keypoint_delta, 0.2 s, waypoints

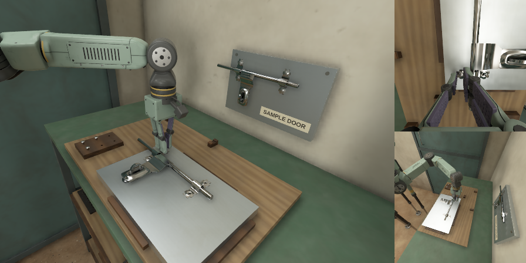R -75 335 513, 0 100 0, -73 0 -69, 13. Camera 406, 3 49 87, 100 -6 0

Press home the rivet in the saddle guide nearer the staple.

R500497507507500507493500494
